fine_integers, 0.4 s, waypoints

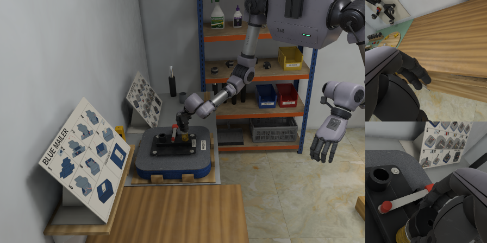R 395 -415 203, 2 0 -100, -23 -97 -1, 38, tips 14 19 124, 23 71 125, 5 74 125, -12 42 56, -28 40 51. L 389 330 417, 0 0 -100, -100 0 0, 60, tips 15 -9 125, 24 -85 126, 5 -85 125, -14 -85 122, -36 -85 110. Base. Camera 1329 711 1143, -54 -66 -52, -74 67 -7
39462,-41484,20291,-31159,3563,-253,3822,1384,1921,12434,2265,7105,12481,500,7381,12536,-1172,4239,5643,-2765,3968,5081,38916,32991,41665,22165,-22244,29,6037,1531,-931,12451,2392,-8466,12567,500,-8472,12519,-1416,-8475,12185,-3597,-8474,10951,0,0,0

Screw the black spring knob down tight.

39223,-41794,20376,-27294,15487,-19,2375,1781,5019,11441,2181,5674,12108,500,5613,11939,-1161,4243,5635,-2742,3976,5074,38938,32966,41666,22154,-22238,33,5997,1526,-958,12450,2400,-8449,12567,500,-8456,12516,-1408,-8431,12184,-3592,-8472,10953,-18,-12,1
